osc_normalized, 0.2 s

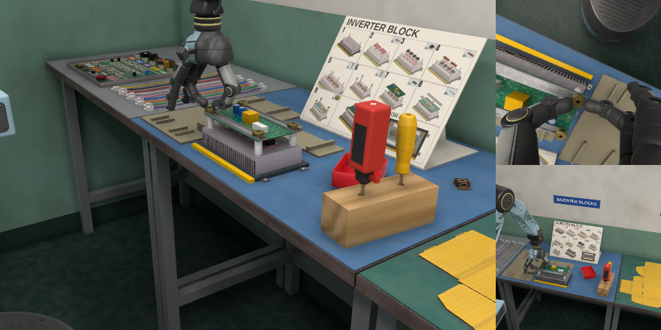R 593 -163 94, -1 0 -100, -26 97 0, 16, tips 0 -21 159, 30 95 176, 0 18 161, -30 101 174. Base. Camera -87 -1140 457, 58 71 -40, 78 -63 0

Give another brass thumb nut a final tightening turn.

[0.001, 0.000, -0.003, 0.000, 0.000, -0.090, 0.99, 0.000, 0.000, 0.000, 0.000, 0.000, 0.000, 0.000, 0.000, 0.000, 0.000, 0.000, 0.000, 0.000, 0.000, 0.000]
